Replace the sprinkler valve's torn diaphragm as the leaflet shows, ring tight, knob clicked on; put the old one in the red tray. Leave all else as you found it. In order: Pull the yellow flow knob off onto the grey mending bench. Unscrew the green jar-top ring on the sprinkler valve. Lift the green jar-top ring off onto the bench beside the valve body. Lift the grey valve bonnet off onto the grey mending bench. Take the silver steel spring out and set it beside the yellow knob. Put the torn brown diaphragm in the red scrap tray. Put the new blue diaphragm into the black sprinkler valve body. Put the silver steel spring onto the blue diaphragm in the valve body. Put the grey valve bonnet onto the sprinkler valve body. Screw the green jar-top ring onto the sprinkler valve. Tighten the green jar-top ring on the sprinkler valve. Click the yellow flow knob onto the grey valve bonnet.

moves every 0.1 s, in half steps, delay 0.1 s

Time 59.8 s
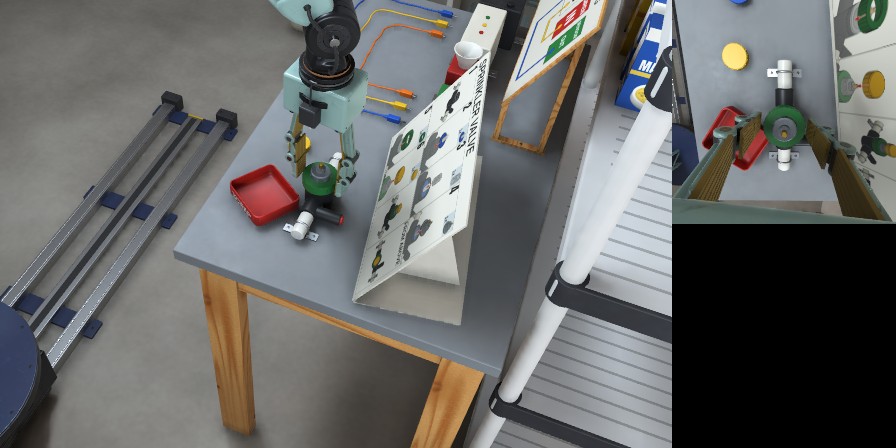C552 R508754478500600500579500438080e428584466

R500500500500576500500
R500500500500560500500
R500500500500540500500
R500500500500518500500
R500500500500504500500
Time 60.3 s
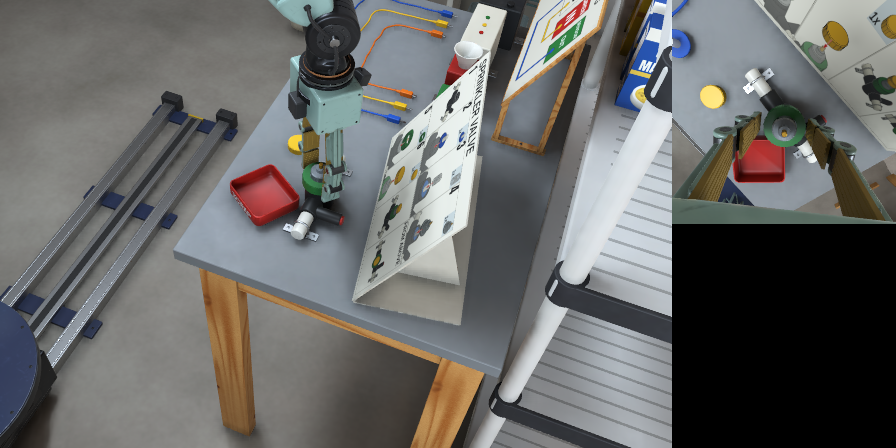C552 R508754478500600500540500409080e428584466

hold
R500500500500500500475
hold
hold
hold
hold
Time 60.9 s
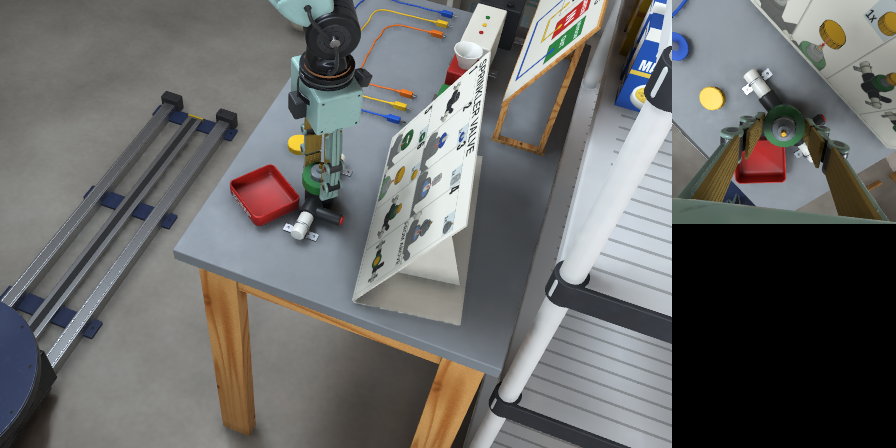C552 R508754478500600500540500408067e428584466

hold
R499500501500496500500
R499498501500482500500
R499498501500464500500
R499498501500442500500
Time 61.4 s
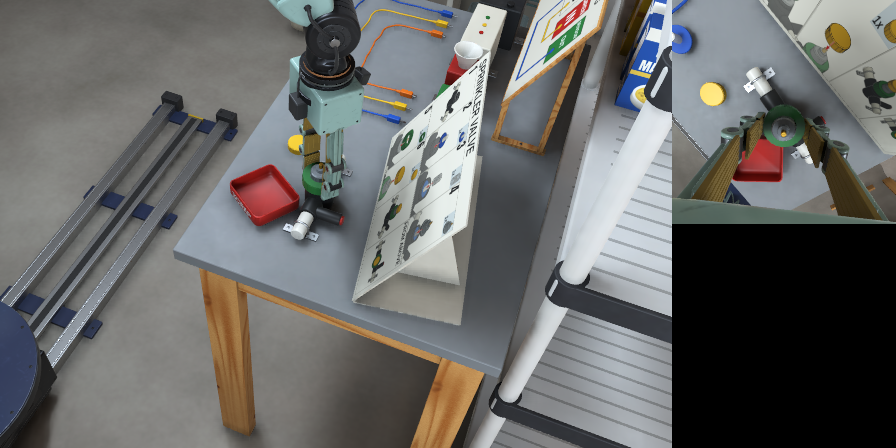C552 R508754478500600500553500415067e428584466

R499498501500426500500
R499498501500420500500
R499498501500420500500
R499498501500420500500
R499498501500418500500
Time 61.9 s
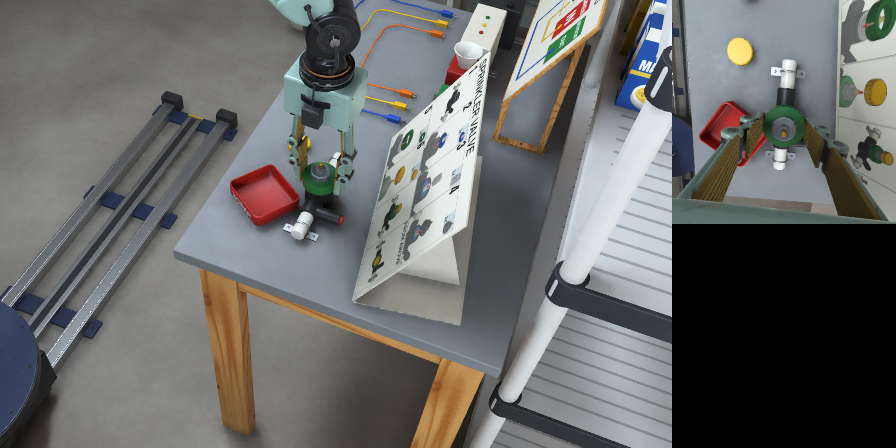C552 R508754478500600500596500474067e428584466

R499498501500418500500
R499498501500418500500
R499498501500418500500
R499498501500420500500
R499500501500420500500
